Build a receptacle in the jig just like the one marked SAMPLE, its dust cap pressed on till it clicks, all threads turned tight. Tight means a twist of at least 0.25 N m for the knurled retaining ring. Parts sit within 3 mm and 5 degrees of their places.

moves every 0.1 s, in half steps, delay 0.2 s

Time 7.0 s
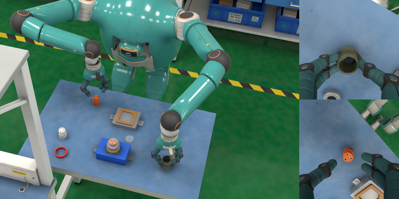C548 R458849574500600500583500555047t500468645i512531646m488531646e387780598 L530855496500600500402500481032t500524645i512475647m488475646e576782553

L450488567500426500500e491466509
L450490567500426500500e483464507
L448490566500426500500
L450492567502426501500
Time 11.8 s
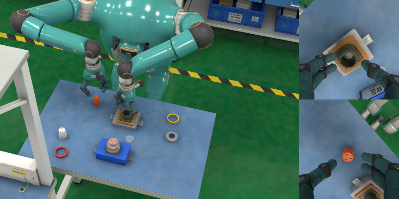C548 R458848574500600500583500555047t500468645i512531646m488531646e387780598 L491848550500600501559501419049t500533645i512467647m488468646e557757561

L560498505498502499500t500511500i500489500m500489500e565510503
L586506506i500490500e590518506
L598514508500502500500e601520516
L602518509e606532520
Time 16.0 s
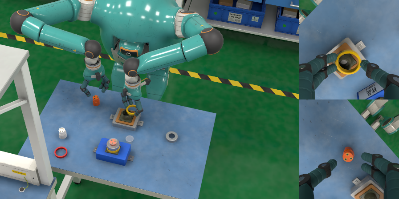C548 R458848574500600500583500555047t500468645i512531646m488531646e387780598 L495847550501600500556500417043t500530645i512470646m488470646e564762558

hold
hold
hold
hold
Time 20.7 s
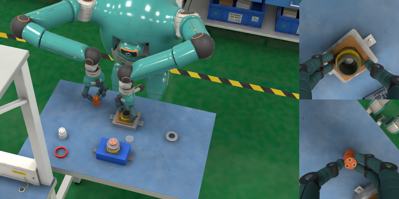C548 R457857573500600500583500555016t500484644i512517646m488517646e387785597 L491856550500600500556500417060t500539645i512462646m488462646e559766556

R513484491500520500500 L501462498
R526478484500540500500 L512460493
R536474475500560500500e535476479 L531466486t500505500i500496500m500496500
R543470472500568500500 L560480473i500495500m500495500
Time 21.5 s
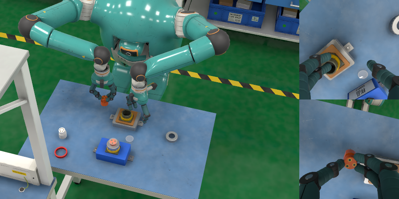C548 R470847565500600500599500487016t500484644i512517646m488517646e399779589 L509847542500600500556500417069t500543645i512457646m488457646e577765560

R543474472498572499500e547476485 L597522456
R542480474500570500500 L589522459
R543484472500572500500 L576522466
R543490472500572500500 L553520477
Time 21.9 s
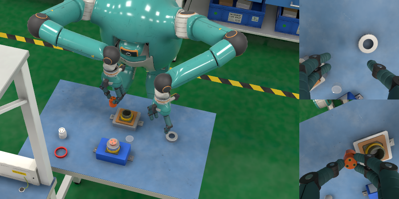C548 R478842559500600500582500443016t500484644i512517646m488517646e407775587 L528851533500600500556500417070t500544645i512457646m488457646e590769564

R540494473498570499500e547486490 L532516484
R536498475498564499500e544486492 L515510492
R533500478500554500500
R523504484500538500500 L498498499500502500500
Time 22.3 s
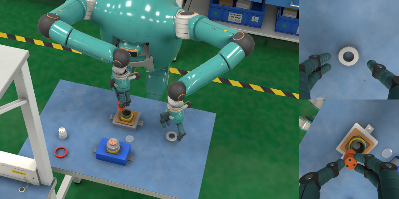C548 R487840553500600500541500409016t500484644i512517646m488517646e418772584 L538855528500600500556500417070t500544645i512457646m488457646e597773567

R513506491498524499500
R506502496 L499500502
R503500499500502500500
R500500500
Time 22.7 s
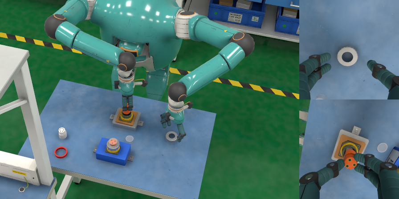C548 R492841550500600499516499401016t500484644i512517646m488517646e424772582 L538855528500600500555500416070t500544645i512457646m488457646e597773567

hold
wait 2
R499500502
R500504504498500499500
R500506504496500498500
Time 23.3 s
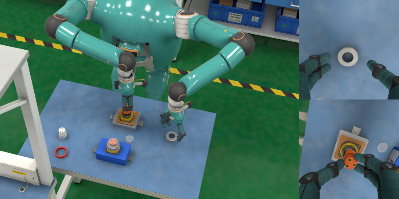C548 R492841551500600500516500401016t500484644i512517646m488517646e425772582 L538855528500600500555500416070t500544645i512457646m488457646e598773567

R499508502
R500508500497500501500
R500510500
R502510501
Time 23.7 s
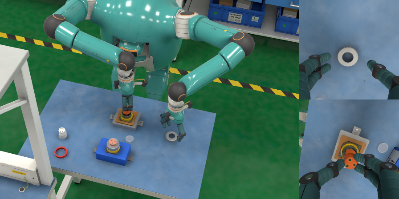C548 R492843551501600498516498401016t500484644i512517646m488517646e424772582 L538855528500600500555500416070t500544645i512457646m488457646e598773567

R499510502
R500510500
R500510500
R500510500
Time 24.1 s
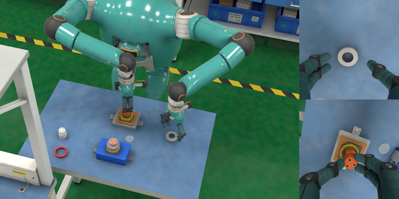C548 R492845551500600497516497401016t500484644i512517646m488517646e424773582 L538855528500600500555500416070t500544645i512457646m488457646e598773567

R500510500
R500510500
R500510500
R500510500
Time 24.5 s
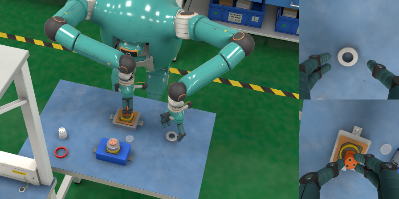C548 R492847551500600497516497401016t500484644i512517646m488517646e424774582 L538855528500600500555500416070t500544645i512457646m488457646e598773567

R500510500
R500508500
R500508500
R500510500e500500500
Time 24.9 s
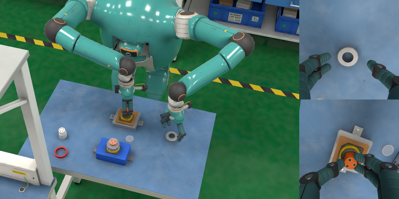C548 R492849551500600497516497401016t500484644i512517646m488517646e424775581 L538855528500600500555500416070t500544645i512457646m488457646e598773567

R500510500e500500500
R500512500e503502499
R500500500
hold
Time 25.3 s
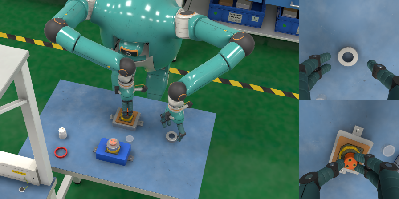C548 R492850551500600497516497401016t500484644i512517646m488517646e424775581 L538855528500600500555500416070t500544645i512457646m488457646e597773567

hold
L500498500
hold
hold
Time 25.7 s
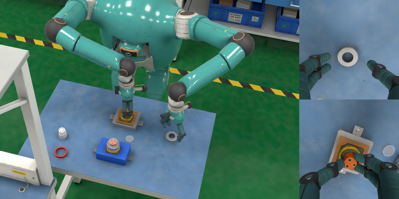C548 R492850551500600497516497401016t500484644i512517646m488517646e424775581 L538855528500600500555500416070t500544645i512457646m488457646e598773567

R500500500t500510496i500492497m500492497 L499510502t500498500i500502500m500502500
Rt500504499i500497499m500497499 L499520502t500496500i500503500m500503500
R500498500t500499500i500501500m500501500 L497526501m500504500
Rt500498500i500502500m500502500 L499528502t500496500i500503500
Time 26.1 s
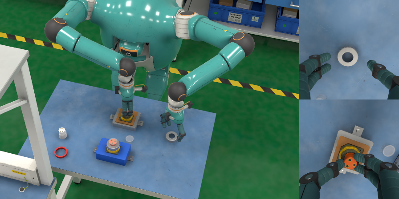C548 R492850551500600497516497401016t500484644i512517646m488517646e424775581 L538855528500600500555500416069t500543645i512457646m488457646e597773567

R500498500t500497500i500503500m500503500 L500524500t500490499i500508500m500508500
Rt500496500i500504500m500504500 L500518500t500493500
Rt500492500i500507500m500507500 L500510500t500489500i500512500m500512500
L500504500t500498500i500502500m500502500
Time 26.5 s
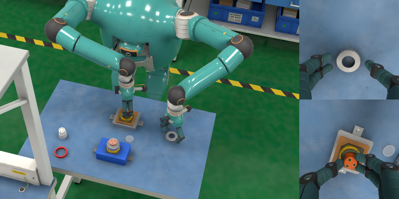C548 R492850551500600497516497401021t500481645i512519646m488519646e424775581 L538861528500600500555500416059t500538645i512461646m488462646e597775566

Lt500491499i500507499m500507499
Rt500498501 Lt500485496i500511498m500511498
Ri500501501 Lt500481495i500515497m500515497
Rm500501501
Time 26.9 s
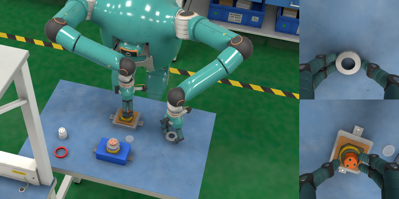C548 R492850551500600497516497401035t500474645i512526646m488526646e424775581 L538863529500600500555500416043t500530645i512469646m488469646e596775565

Lt500481494i500516496m500516496
hold
R500498500t500499500 L497498501
R500490500 L488488506500496500500
R498480499t500496500i500503500m500503500 L475476510500492500500
R487472498503496499500t500491500i500508500m500508500 L454466522500484500500
R474472499503488499500 L433460532501476498500e460470487
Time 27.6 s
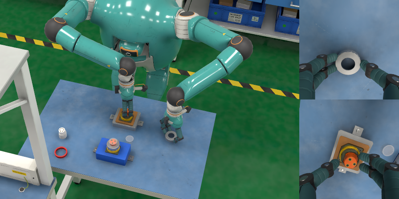C548 R492849551500600497516497401037t500472646i512527647m488527647e424774581 L537862529500600500556500417041t500528645i512471646m488470646e596775565

R452476499502478501500 L422458533500472500500e447464486
R430482497502470501500 L418458536500472500500
R419486497503464499500 L420460537500472500500
R418488496502462501500i500501500 L420462537500472500500
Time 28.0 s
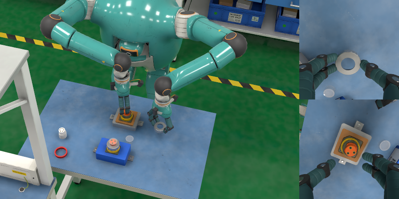C548 R484842551500600499528499404053t500464646i512534647m488534647e415772585 L521852536500600500571500429041t500528645i512471646m488470646e585767562

R416494495502462501500 L420468537500472500500
R416498495502462501500e441506529 L421474535500472500500
R418498496500462500500e445506531 L429486532500474500500
R419500497499462502500e447510532 L440496529500478500500
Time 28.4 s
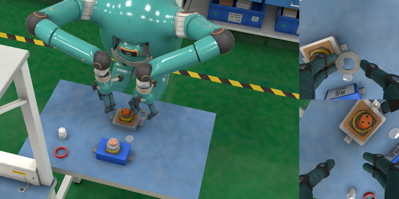C548 R468840550501600500551500414054t500464646i512534647m488535647e404774589 L506845543500600500583499444041t500528645i512471646m488470646e575763560

R426502497499466502500e454508531 L457504519502486501500
R437502496500470500500 L475508510501492503500
R457502497502480501500 L489506504499496502500
R474502499502488501500
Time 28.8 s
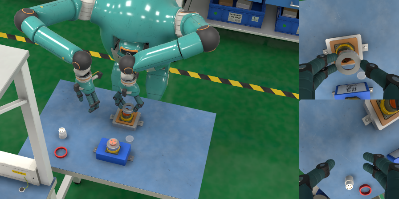C548 R450840549500600500573500432054t500464646i512535647m488535647e392776596 L492844550501600500591499458041t500528645i512471646m488470646e562760559

R487502500500494500500
hold
hold
hold
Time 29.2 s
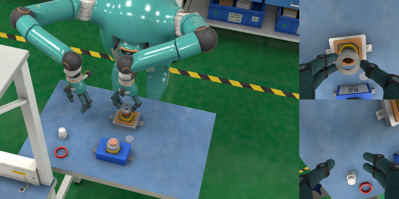C548 R443841548501600501580500440054t500464646i512535647m488535647e387777599 L491844550500600500591500460041t500528645i512471646m488470646e561760559

L502502501
L502506501
L500508500
L500510500
L502510501
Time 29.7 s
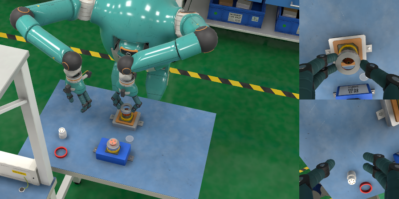C548 R443841548501600500580500440054t500464646i512535647m488535647e388777599 L491845550500600500591500459041t500528645i512471646m488470646e561761559

L502510501501500503500
L500508500
L500508500
L500508500
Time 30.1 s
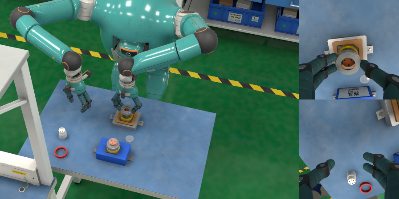C548 R443841548501600500580500440054t500464646i512535647m488535647e388777599 L491847550499600500591501460041t500528645i512471646m488470646e561762558

L500508500
L500508500e493496501
L500510500
L500508500
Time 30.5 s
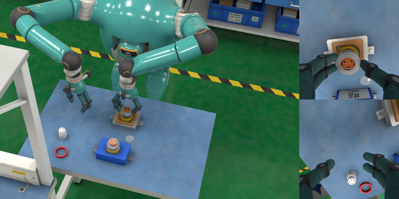C548 R443841548501600500580500440054t500464646i512535647m488535647e388777599 L491849550499600500591501460041t500528645i512471646m488470646e561763558

L500510500
L500508500
L500508500
L500508500
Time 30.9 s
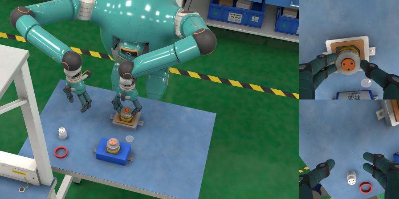C548 R443841548501600501580500440054t500464646i512535647m488535647e388777599 L491851550499600500591501459041t500528645i512471646m488471646e560762558

L500510500
L500500500
hold
hold
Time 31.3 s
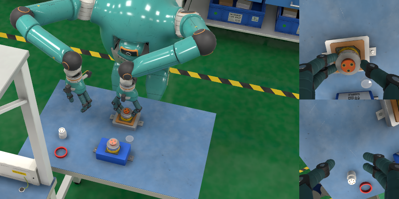C548 R443841549501600500580500440054t500464646i512535647m488535647e388777599 L491852550499600500591501460041t500529645i512471646m488471646e560763557

hold
L500500500
hold
L500500500500508500500t500479493m500516496
L500500500500526500500t500478493i500516496
L500502500500550500500
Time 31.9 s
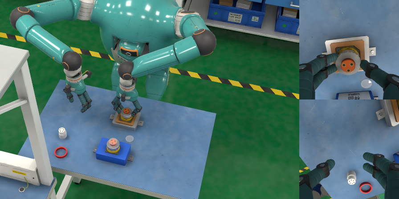C548 R443841548501600500580500440054t500464646i512535647m488535647e388777599 L491852550499600500591501460041t500529645i512471646m488471646e560763557

L498502499500580500500
L498502499500600500500
L498502499500606500500e503516493
L498502499500606500500
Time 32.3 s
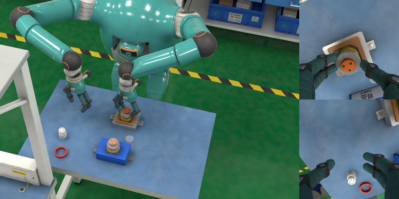C548 R443841548501600500580500440054t500464646i512535647m488535647e388777599 L491852550499600500570501428041t500528645i512471646m488471646e561765556

L497502501500606500500
L497502501500606500500
L497502501501606498500
L496502503501606498500e498512495
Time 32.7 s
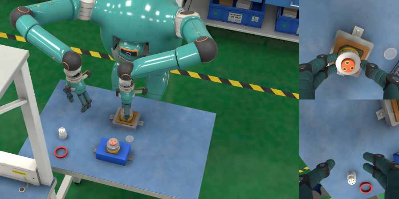C548 R443841548501600500580500440054t500464646i512535647m488535647e388777599 L491852550500600500487500401041t500528645i512471646m488471646e562771554

L496502503500606500500
L496502503500606500500
L498502504502606501500
L498502504502606501500e504510497
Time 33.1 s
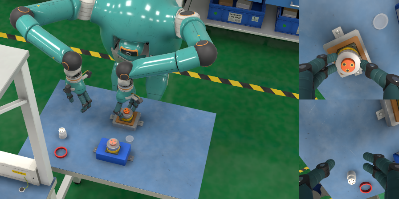C548 R443841548501600500580500440054t500464646i512535647m488535647e388777599 L490852550501600500419501441041t500528645i512471646m488471646e562774553

L498502504500606500500
L500502504500606500500
L500502504500606500500
L500502504500608500500e504510497
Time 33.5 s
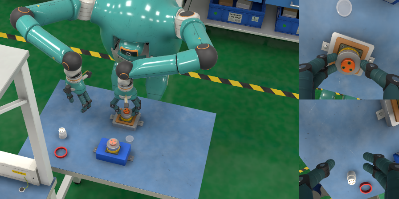C548 R443841548501600500580500440054t500464646i512535647m488535647e388777599 L490852550501600499402501518041t500528645i512471646m488470646e563777552

L500502504501608498500
L501502503501606498500
L503502504502606501500e505512498
L503502504502606501500
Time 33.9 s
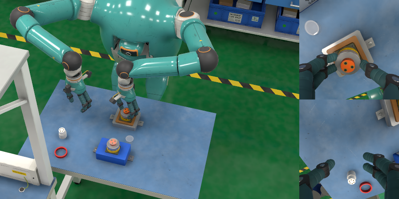C548 R443841548501600500580500440054t500464646i512535647m488535647e388777599 L490852551501600498445502584041t500528645i512470646m488470646e564780551

L502502501500606500500
L502502501500606500500e505512498
L502502501500606500500
L502502501501606498500
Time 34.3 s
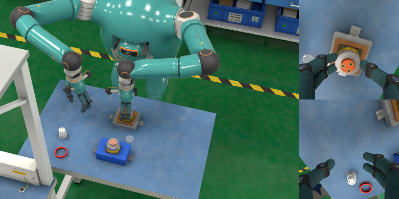C548 R443841548501600500580500440054t500464646i512535647m488535647e388777599 L491852551499600498523502597041t500528645i512471646m488470646e565782551

L502502501501606498500e501508498
L500502500500594500500t500488497i500510498m500510498
L500502500502570501500t500499500i500501500m500501500
L500502500502542501500t500501500i500499500m500499500
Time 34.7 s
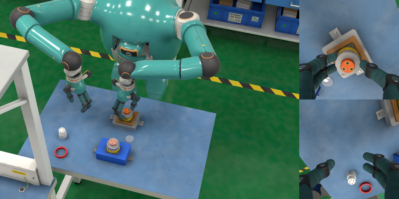C548 R443841548501600500580500440054t500464646i512535647m488535647e388777599 L491852551499600499585502552041t500528645i512471646m488470646e566784550

Lt500502500i500497500m500497500
L499502502500492500500t500503500i500496500m500496500
L499500502500472500500t500506500i500495500m500495500
L500498500498446499500t500506500i500497500e496488503
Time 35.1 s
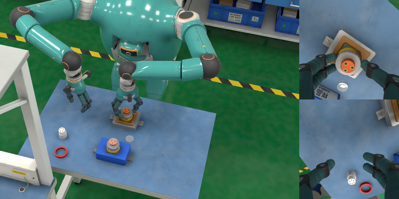C548 R443841548501600501580500440054t500464646i512535647m488535647e388777599 L491852551498600500596502528045t500530645i512469646m488468646e567785550

L499498502498416499500t500504500m500499500
L499500502500398500500e496486503
L497500501500394500500
L498498499500392500500
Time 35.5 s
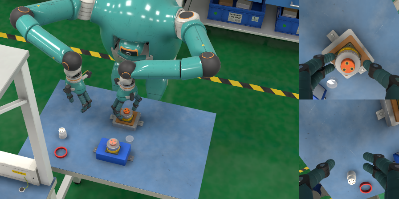C548 R443841548501600500580500440054t500464646i512535647m488535647e388777599 L491852551499600498577502564054t500536645i512465646m488464646e566784551

L497498501500390500500e496484503
L497502501500392500500
L498500499500392500500
L498500499499390502500e496488503
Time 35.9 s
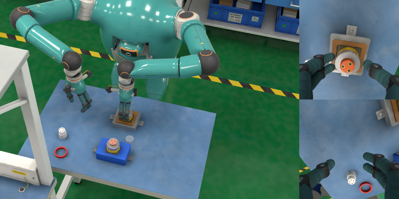C548 R443841548501600500580500440054t500464646i512535647m488535647e388777599 L491852551500600499505501600054t500536645i512465646m488465646e565781551

L499500497499390502500
L498500499500392500500
L499500497500392500500e494486504
L499500497500392500500
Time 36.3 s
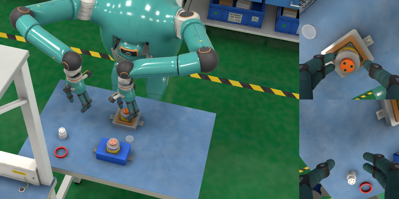C548 R443841548501600500580500440054t500464646i512535647m488535647e388777599 L490852551500600499430501571054t500536645i512465646m488465646e564779551

L499500497500392500500
L499500497500392500500e496484505
L501500498500392500500
L501500498500392500500
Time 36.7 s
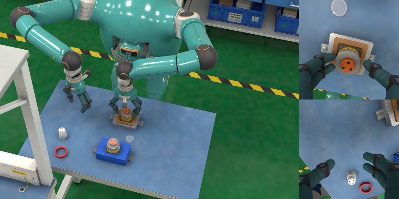C548 R443841548501600500580500440054t500464646i512535647m488535647e388777599 L490852550501600500401501486054t500536645i512465646m488465646e562775552

L503500499500392500500e497484505
L503500499500392500500
L503500499500392500500
L503500499500390500500e497482507
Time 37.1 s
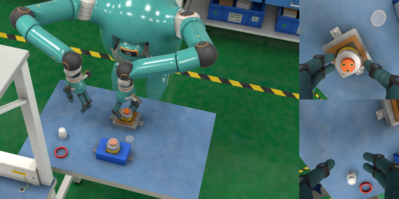C548 R443841548501600500580500440054t500464646i512535647m488535647e388777599 L490852550500600500435500424054t500536645i512465646m488465646e562773553

L503500499500390500500
L502500501500392500500
L502500501500392500500
L502500501500392500500e493476510
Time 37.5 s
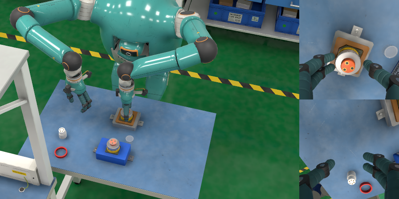C548 R443841548501600501580500440054t500464646i512535647m488535647e388777599 L491852550499600500523501403054t500536645i512465646m488465646e562768555

L502500501500392500500
L501498503500404500500t500495500i500505500m500507500
L501500503500428500500m500510500
L500500500500456500500i500505500m500505500
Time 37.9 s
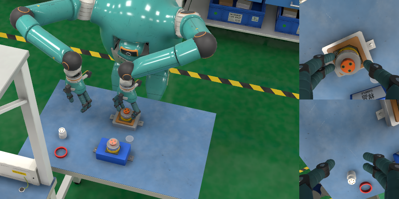C548 R443841548501600500580500440054t500464646i512535647m488535647e388777599 L491852550499600500586501449054t500536645i512465646m488465646e560764557

Lt500495500i500505500m500499500
L500500500500496500500t500495500i500505500
Lt500498500i500502500m500503500
L500500500t500490497i500508498m500510498
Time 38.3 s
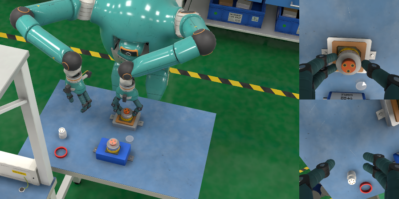C548 R443841548501600500580500440054t500464646i512535647m488535647e388777599 L491852550499600500597501475045t500532645i512470647m488469647e560763557

L500500500500510500500t500482494i500514496m500516496
L500500500500526500500t500479493i500517495m500517496
L501500498500548500500t500478493i500518495m500518496
L499500497500576500500e503512495
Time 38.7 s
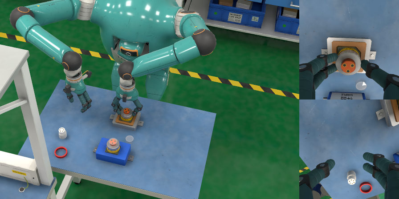C548 R443841548501600500580500440054t500464646i512535647m488535647e388777599 L491852550499600500595501470041t500529645i512471646m488471646e560763557

L498500499500596500500t500479493
L498502499500602500500
L498502499501602498500
L496500498501602498500e499516493
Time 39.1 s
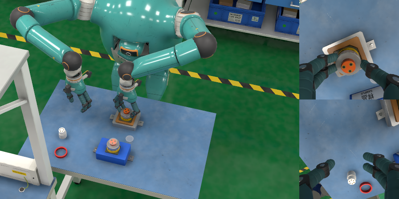C548 R443841548501600500580500440054t500464646i512535647m488535647e388777599 L491852550499600500569501428041t500529645i512472646m488471646e561766556

L496500500500602500500
L497502501500602500500
L497502501500602500500e501516494
L497502501500602500500
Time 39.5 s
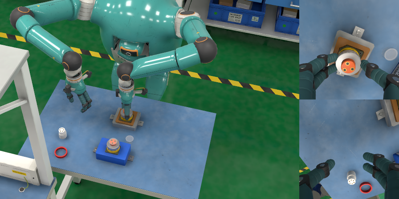C548 R443841548501600500580500440054t500464646i512535647m488535647e388777599 L491852550500600500488501401041t500529645i512472646m488471647e562771554

L496502503500602500500
L496502503500602500500e502510496
L496502503500602500500
L496500505500602500500
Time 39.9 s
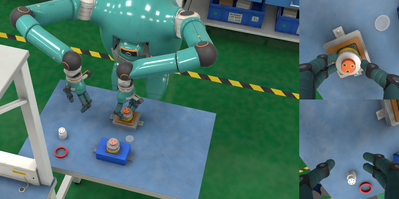C548 R443841548501600500580500440054t500464646i512535647m488535647e388777599 L491852550501600500428501430041t500529645i512472646m488471646e562774553

L497502505502602501500
L497502505502602501500e504510497
L498502504500602500500
L499502506500602500500
